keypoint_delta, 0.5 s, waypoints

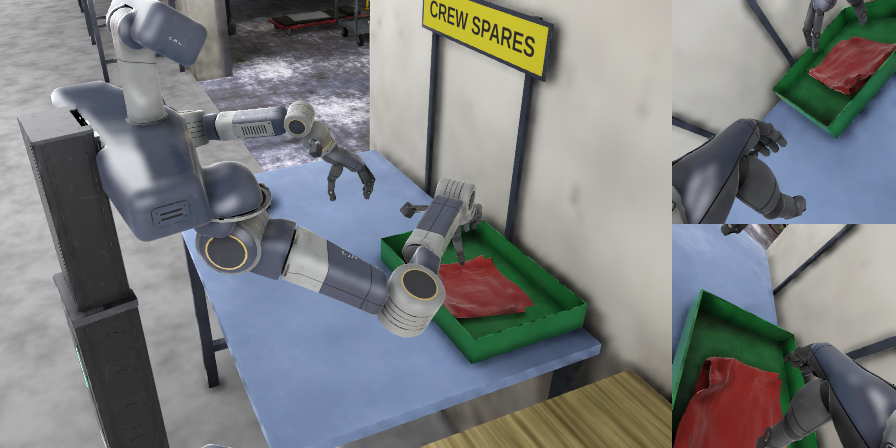R 264 793 1233, 22 97 8, 15 -11 98, 96, tips 15 -12 123, 21 106 124, 4 106 125, -13 107 122, -28 101 104. L 16 773 1438, 1 100 1, -99 1 -11, 70, tips 15 -4 124, 21 -89 125, 4 -89 125, -13 -90 122, -28 -91 109. Base. Camera 1724, -1 51 86, 100 2 0

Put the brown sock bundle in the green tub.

R468477454467503500497506494t500501501i500500500m500500501r500500500l500503499 L397508590514500451482501549t500500500i500499500m500500500r500500500l500499500 B500500500
